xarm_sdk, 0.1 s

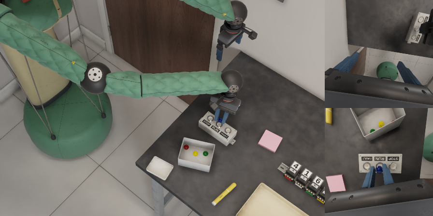R 947 209 891, 7 -25 -97, -96 -27 0, 21. L 814 399 1056, 0 0 -100, 0 -100 0, 110. Camera 1417 -590 2465, -37 37 -85, 73 69 -2
right.set_servo_cartesian([946.9, 209.2, 890.9, 179.7, -14.7, -74.0])
right.set_gripper_position(164)
left.set_servo_cartesian([814.1, 399.1, 1055.8, -179.9, 0.2, -0.1])
left.set_gripper_position(850)

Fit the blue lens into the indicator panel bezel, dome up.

right.set_servo_cartesian([947.0, 208.8, 878.6, 179.8, -14.7, -74.0])
right.set_gripper_position(136)
left.set_servo_cartesian([813.9, 399.4, 1055.9, -179.9, 0.1, 0.0])
